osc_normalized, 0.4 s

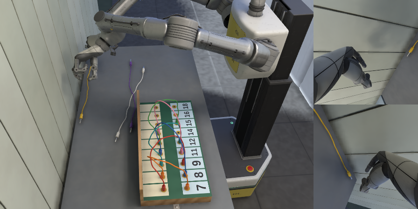R 808 -305 117, 2 -70 -71, 100 -1 5, 11, tips 17 31 122, 18 70 124, 7 47 80, -11 43 71. L 814 183 282, 16 69 -71, -98 18 -5, 11, tips 17 -31 122, 18 -71 124, 7 -47 80, -11 -43 71. Base. Camera 622 1128 1056, -8 -70 -71, -99 11 0

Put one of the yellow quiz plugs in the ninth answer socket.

[0.002, -0.003, -0.002, 0.000, 0.000, 0.000, 0.78, 0.000, 0.000, 0.000, 0.000, 0.000, 0.000, 0.000, 0.000, 0.000, 0.000, 0.000, 0.000, 0.002, -0.003, -0.001, 0.000, 0.000, 0.000, 0.78, 0.000, 0.000, 0.000, 0.000, 0.000, 0.000, 0.000, 0.000, 0.000, 0.000, 0.000, 0.000, 0.213, -0.122, -0.068]
